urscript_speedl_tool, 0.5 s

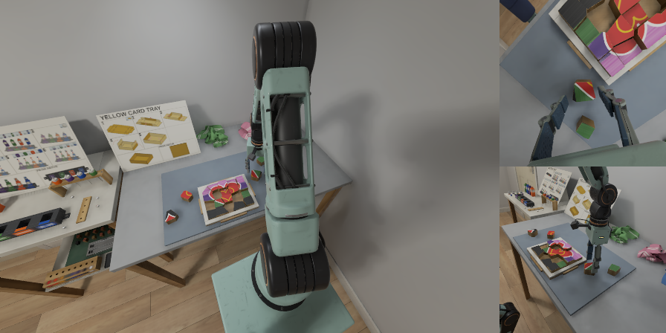R 36 639 540, -1 100 0, -100 -1 9, 71. Base. Camera 705, 0 75 66, 100 0 0

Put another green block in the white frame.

speedl(in_tool([-0.003, 0.002, 0.016, 0.02, 0.00, 0.00]), a=5)
rq_move(124)
set_base([0.000, 0.000, 0.000])
